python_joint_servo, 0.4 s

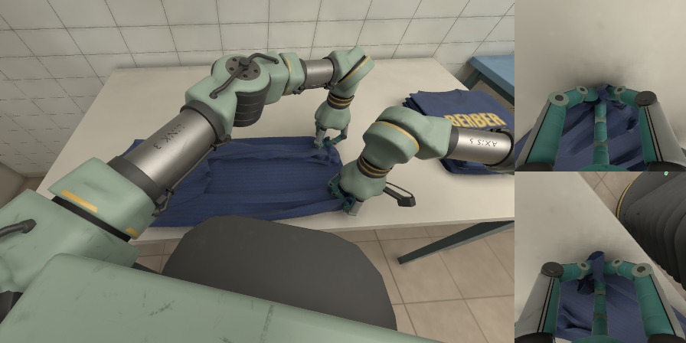R joints 85 41 -93 128 -130 106 114, 382 -160 12, 0 1 -100, -50 87 0, 7, tips 0 -13 140, 8 4 138, -10 5 139. L joints 91 -13 -104 42 -109 97 -66, 581 -101 12, 0 0 -100, 0 -100 0, 10, tips 0 15 143, 10 -6 142, -10 -5 142. Torso joints 265. Base. Head 11 54. Camera 98 12 490, 57 12 -82, 20 -98 0
right.servo_j([1.490, 0.722, -1.616, 2.239, -2.270, 1.850, 1.984])
right.gripper.move(0.007)
right.move_thumb(0.000, -0.013, 0.140)
right.move_index(0.008, 0.004, 0.138)
right.move_middle(-0.010, 0.005, 0.139)
left.servo_j([1.586, -0.228, -1.814, 0.729, -1.897, 1.696, -1.146])
left.gripper.move(0.010)
left.move_thumb(0.000, 0.015, 0.143)
left.move_index(0.010, -0.006, 0.142)
left.move_middle(-0.010, -0.005, 0.142)
torso.move(0.265)
base.move(0.000, 0.000, 0.000)
head.move(0.199, 0.948)

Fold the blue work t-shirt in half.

right.servo_j([1.491, 0.708, -1.615, 2.222, -2.267, 1.851, 1.980])
right.gripper.move(0.000)
right.move_thumb(0.000, -0.008, 0.142)
right.move_index(0.003, 0.002, 0.140)
right.move_middle(-0.005, 0.002, 0.140)
left.servo_j([1.589, -0.210, -1.811, 0.774, -1.900, 1.691, -1.117])
left.gripper.move(0.023)
left.move_thumb(0.000, 0.019, 0.146)
left.move_index(0.016, -0.009, 0.146)
left.move_middle(-0.016, -0.009, 0.146)
